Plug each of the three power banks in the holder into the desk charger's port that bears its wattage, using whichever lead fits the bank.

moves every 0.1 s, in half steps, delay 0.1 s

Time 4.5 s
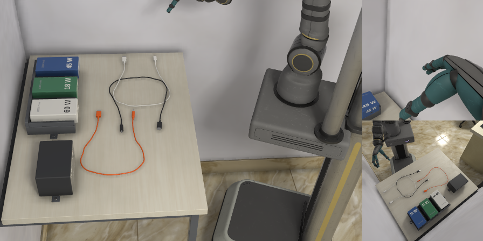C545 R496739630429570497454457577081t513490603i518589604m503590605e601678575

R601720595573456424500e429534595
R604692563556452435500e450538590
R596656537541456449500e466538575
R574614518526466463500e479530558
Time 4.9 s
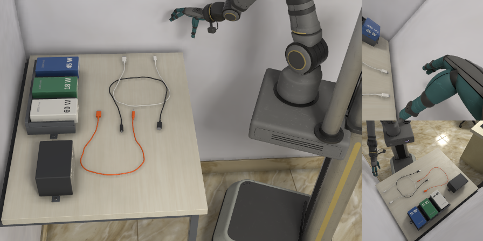C545 R515778646465592519417460539081t513490603i518589604m503590605e587684591

R547570508515478479500
R523532502
R507508500502496496500
hold
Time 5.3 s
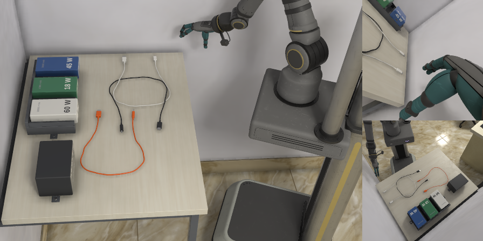C545 R524791648474594523408469524081t513490603i518589604m503590605e584688599

hold
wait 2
R498500501
B503500504
B514499515
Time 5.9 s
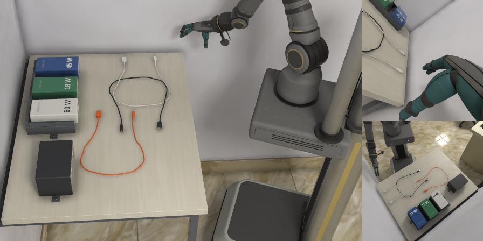C545 R524791648475594524408469524081t513490603i518589604m503590605e585688599

B529499532
B544500548
B554500560
B561500568
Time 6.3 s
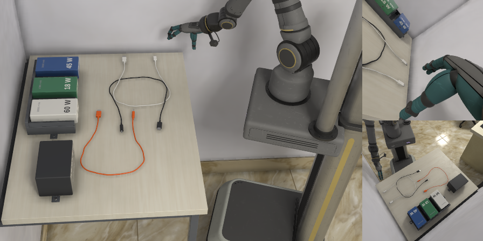C545 R508791643473594521406469517081t513490603i518589604m503590605e572688599

B563501571
B562501569
B555501561
B544500550
